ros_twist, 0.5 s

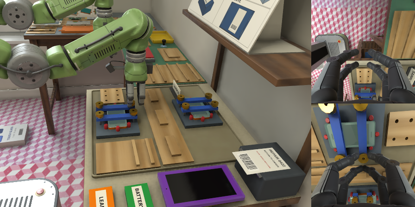R 573 -84 63, -1 1 -100, 4 100 1, 15, tips 19 -15 145, 18 17 145, -18 3 146, -18 -6 145. L 499 217 122, 1 0 -100, 100 -4 1, 21, tips 19 19 147, 18 -18 146, -18 -18 146, -18 18 146. Base. Camera 461 -825 512, 21 83 -52, 98 -21 5

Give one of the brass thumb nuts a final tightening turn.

right_twist: {linear: {x: 0.001, y: 0.005, z: 0.000}, angular: {x: 0.00, y: 0.00, z: 0.28}}
right_gripper: {position: 0.000}
right_thumb: {thumb_x: 0.001, thumb_y: -0.031, thumb_z: 0.018}
right_index: {index_x: 0.002, index_y: 0.047, index_z: 0.036}
right_middle: {middle_x: 0.000, middle_y: 0.047, middle_z: 0.043}
right_ring: {ring_x: 0.000, ring_y: -0.044, ring_z: 0.038}
left_twist: {linear: {x: 0.000, y: 0.000, z: 0.000}, angular: {x: 0.00, y: 0.00, z: 0.00}}
left_gripper: {position: 0.021}
left_thumb: {thumb_x: 0.000, thumb_y: 0.000, thumb_z: 0.000}
left_index: {index_x: 0.000, index_y: 0.000, index_z: 0.000}
left_middle: {middle_x: 0.000, middle_y: 0.000, middle_z: 0.000}
left_ring: {ring_x: 0.000, ring_y: 0.000, ring_z: 0.000}
cmd_vel: {linear: {x: 0.000, y: 0.000}, angular: {z: 0.000}}
